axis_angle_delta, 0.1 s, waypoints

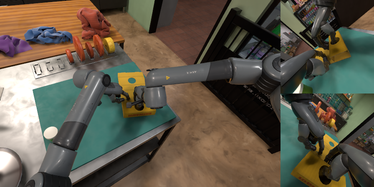R 590 -22 41, 4 0 -100, 99 -15 4, 14, tips 17 31 123, 25 61 124, 6 62 125, -14 62 120. L 633 77 20, 0 -3 -100, -20 98 -3, 0, tips 36 -78 94, 30 -111 120, 6 -40 65, -13 -37 60. Base. Camera 218 181 636, 55 -30 -78, -33 -94 13

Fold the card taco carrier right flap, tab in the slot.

right position: -0.4 0.1 1.3; rotation: 0.62 0.78 -0.06 0.2; gripper: 5.6; thumb: 0.0 -2.4 0.1; index: 0.3 2.4 0.1; middle: 0.0 2.0 0.1; ring: -0.1 2.0 0.1
left position: -0.1 0.0 -1.0; rotation: 0.97 0.25 -0.06 1.9; thumb: 0.0 0.0 0.0; index: 0.0 0.5 0.2; middle: 0.0 0.0 0.1; ring: 0.0 0.0 0.0
base: 0.0 0.0 0.0
